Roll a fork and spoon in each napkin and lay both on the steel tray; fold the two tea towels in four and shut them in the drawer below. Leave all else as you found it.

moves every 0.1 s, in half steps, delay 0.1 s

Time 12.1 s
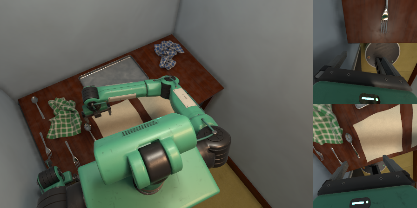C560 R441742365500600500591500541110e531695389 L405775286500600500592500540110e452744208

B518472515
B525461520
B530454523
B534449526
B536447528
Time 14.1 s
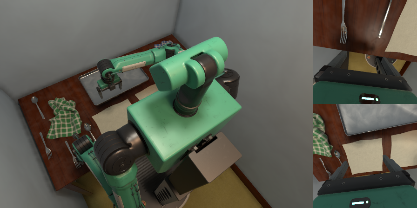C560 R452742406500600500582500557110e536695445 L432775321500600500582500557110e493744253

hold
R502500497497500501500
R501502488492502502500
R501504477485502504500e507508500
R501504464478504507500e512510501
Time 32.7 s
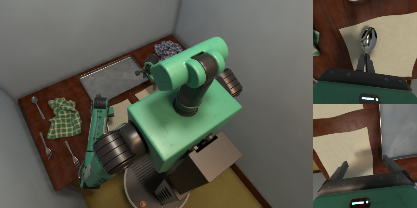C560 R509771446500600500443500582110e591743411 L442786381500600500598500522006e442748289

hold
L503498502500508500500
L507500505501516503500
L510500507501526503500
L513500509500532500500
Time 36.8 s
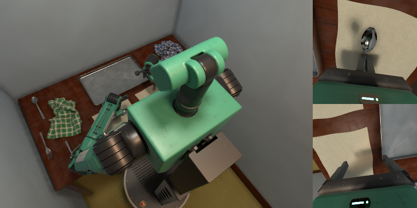C560 R509771446500600500443500582110e591743410 L456796394500600500558500419006e430741305

hold
hold
hold
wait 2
L498498499500500500510
L498498499500500500505
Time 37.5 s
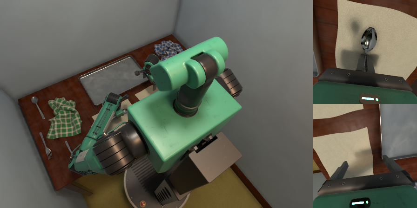C560 R509771446500600500443500582110e591743410 L456796394500600500558500419006e430741305

hold
hold
L501498498500500500509
L501496498
hold
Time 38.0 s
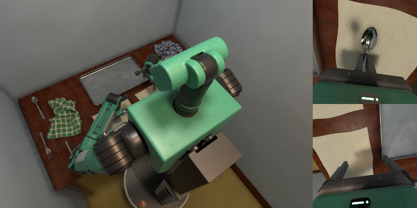C560 R509771446500600500443500582110e591743410 L456796394500600500558500419016e429741305

L501496498
hold
hold
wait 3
L499476497502500501503
L498454496502496501505
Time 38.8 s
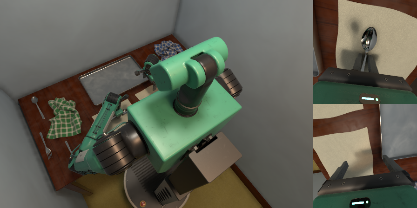C560 R509771446500600500443500582110e591743410 L456795394500600500558500419020e429741305

L496452495500488500500
L494464491500478500500
L491476489500470500500
L487484486500466500503
L487488484500464500500
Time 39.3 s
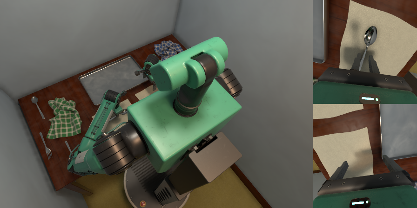C560 R509771446500600500443500582110e591743410 L454786393499600501569501428025e429741304

L485488483500464500500
L482490480500464500500
L479492478500466500503
L477494477500464500500
L474494475500464500500
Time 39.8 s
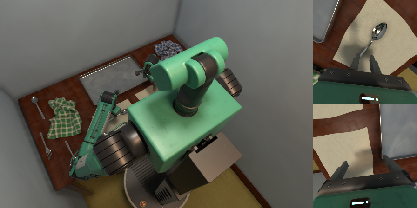C560 R509771446500600500443500582110e591743410 L449783388499600500590501456031e432743297

L473494472500464500500
L470496470500466500503
L468498468500466500500
L467498467500466500500
L473498472500472500500
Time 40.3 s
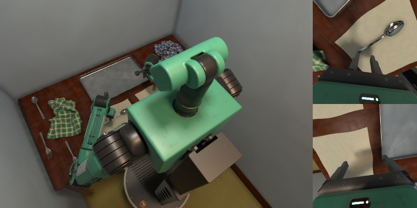C560 R509771446500600500443500582110e591743410 L442782381499600501599501484034e433743290

L480498479500480500500
L491498489
hold
hold
hold
Le527512504
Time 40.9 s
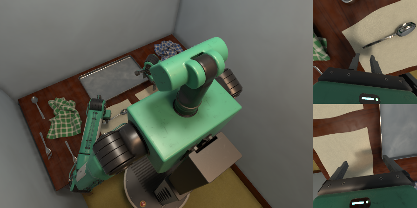C560 R509771446500600500443500582110e591743411 L438782377500600501600500499034e434743285

Le551524506
L501500498e562528509
Le554522510
hold
hold
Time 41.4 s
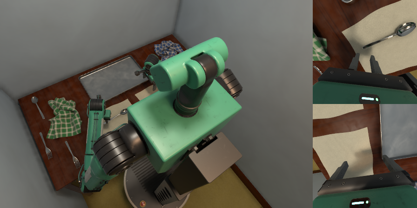C560 R509771446500600500443500582110e591743411 L438783377500600501600500499034e445748286

hold
L489498485500492500500
L476498469500486500500
L459498450500478500500
L447498439500472500500
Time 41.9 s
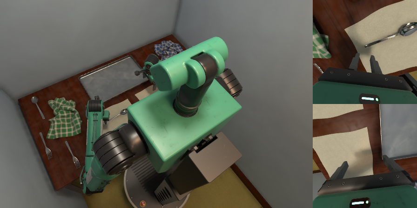C560 R509771446500600500443500582110e591743411 L434782373500600500600500505034e445748281

L443500431500468500500
L443500431500468500500
L443500431497470501500
L443498434497470501500
L443500431499472502500e508490457
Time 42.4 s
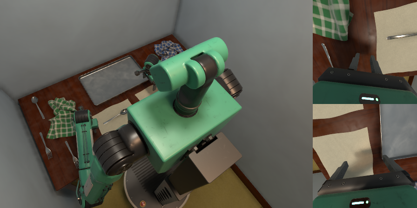C560 R509771446500600500443500582110e591743410 L421782358500600500595500530034e446745269

L444502433500476500500
L446506434500480500500
L446510434499482502500
L447516432499484502500
L448518435500486500500
